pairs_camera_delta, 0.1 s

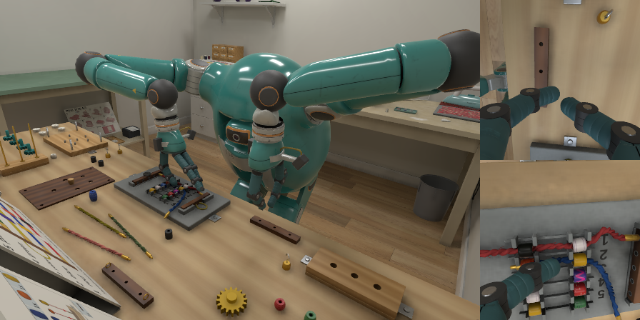R -172 60 808, 7 94 34, 79 16 -59, 84, tips 0 -9 143, 12 82 143, -12 103 128. L 52 87 634, -1 88 47, -61 37 -70, 48, tips 0 9 145, 12 -9 146, -12 -103 128. Base. Camera 434, 4 -91 -42

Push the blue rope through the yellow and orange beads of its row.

R: position x=+3 y=-7 z=-6 grip=+1 thumb thumb_x=+0 thumb_y=-1 thumb_z=+0 index index_x=+0 index_y=+0 index_z=+0 middle middle_x=+0 middle_y=+0 middle_z=+0 | L: position x=+0 y=+0 z=+0 grip=+1 thumb thumb_x=+0 thumb_y=+0 thumb_z=+0 index index_x=+0 index_y=+0 index_z=+0 middle middle_x=+0 middle_y=+0 middle_z=+0 | base forward=+0 left=+0 turn_left=+0.0
